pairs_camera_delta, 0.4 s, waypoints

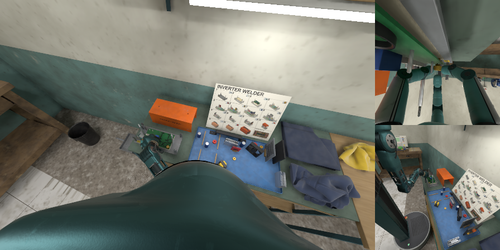R -283 87 794, -67 -11 73, -72 32 -61, 14, tips 0 -18 151, 15 9 152, -9 5 150. Base. Camera 764, 0 -54 -84

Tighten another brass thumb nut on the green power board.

position x=-1 y=+0 z=+1 rotation rx=-0.1 ry=+9.2 rz=+14.5 grip=+1 thumb thumb_x=+0 thumb_y=-1 thumb_z=+0 index index_x=+1 index_y=+0 index_z=+0 middle middle_x=-2 middle_y=+1 middle_z=+1 | base forward=+0 left=+0 turn_left=+0.0
